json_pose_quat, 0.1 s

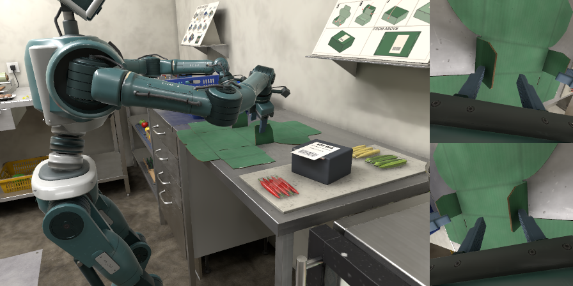R 594 -41 75, 17 47 -87, 3 -88 -47, 58. L 604 142 72, 11 -47 -87, -13 -88 46, 58. Base. Camera 34 -1045 402, 34 88 -33, 92 -38 -4
{"right": {"position": [0.594, -0.041, 0.075], "rotation": [0.244, -0.966, 0.006, -0.086], "gripper": 0.058}, "left": {"position": [0.604, 0.142, 0.072], "rotation": [0.242, 0.967, -0.049, 0.069], "gripper": 0.058}, "base": [0.000, 0.000, 0.000]}

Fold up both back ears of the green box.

{"right": {"position": [0.594, -0.041, 0.077], "rotation": [0.250, -0.964, 0.007, -0.088]}, "left": {"position": [0.603, 0.140, 0.075], "rotation": [0.247, 0.965, -0.050, 0.073]}}
